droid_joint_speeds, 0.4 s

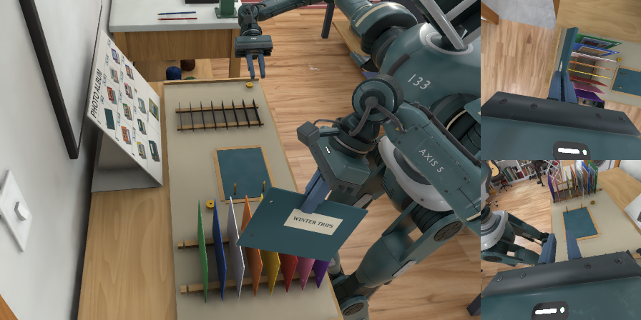R joints 77 95 -90 104 -25 73 -96, 350 -326 202, 7 90 -42, 100 -8 -1, 20. L joints 110 61 -77 112 89 -104 -137, 451 289 350, 39 9 -92, -9 -99 -14, 3. Torso joints 420. Base. Camera 698 691 884, -21 -69 -70, -97 25 5

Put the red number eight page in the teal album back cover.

[-0.01, -0.04, 0.01, 0.08, -0.02, -0.11, 0.05, 0.82, -0.07, 0.04, -0.02, 0.07, -0.04, 0.06, 0.03, 1.00, 0.000, 0.000, -0.001, 0.000]
